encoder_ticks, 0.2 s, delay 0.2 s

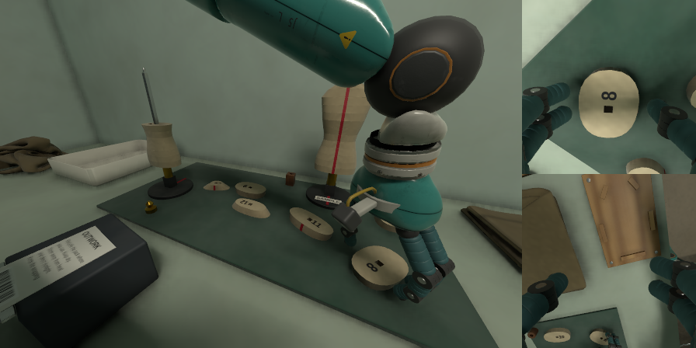R joints 93 105 -65 115 -68 96 39, 359 -398 1091, 0 0 -100, -100 8 0, 72, tips 0 -46 146, 12 44 146, -12 44 146. L joints 105 35 -103 103 -97 55 148, 428 -7 841, 13 -11 -99, 58 81 -1, 67, tips 0 43 145, 12 -42 147, -12 -41 147. Torso joints 469. Base. Head 30 24. Camera 188 46 1054, 79 46 -40, 50 -87 0
3109,3247,1311,3356,1269,3146,2489,72,0,-46,146,12,44,146,-12,44,146,3246,2443,881,3223,941,2675,3727,67,0,43,145,12,-42,147,-12,-41,147,469,0,0,2048,2389,2318

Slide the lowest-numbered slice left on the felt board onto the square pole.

3110,3247,1311,3356,1269,3146,2489,73,0,-46,146,12,44,146,-12,44,146,3229,2425,872,3205,919,2667,3734,58,0,38,145,12,-37,147,-12,-37,147,469,0,0,2048,2389,2318
